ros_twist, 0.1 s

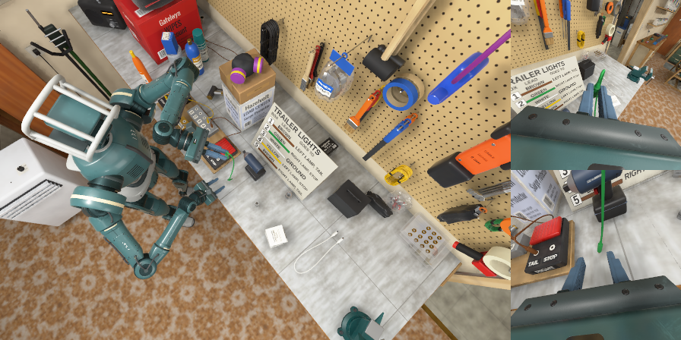R 438 -7 63, 47 69 -55, 75 -64 -16, 40. L 512 -6 479, 93 -7 -37, -8 -100 -1, 11. Base. Camera 665 -312 1274, -5 32 -95, 99 15 0

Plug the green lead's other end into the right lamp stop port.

right_twist: {linear: {x: 0.075, y: 0.058, z: -0.054}, angular: {x: 0.31, y: 0.50, z: 0.00}}
right_gripper: {position: 0.040}
left_twist: {linear: {x: 0.000, y: 0.000, z: 0.000}, angular: {x: 0.00, y: 0.00, z: 0.00}}
left_gripper: {position: 0.000}
cmd_vel: {linear: {x: 0.000, y: 0.000}, angular: {z: 0.00}}
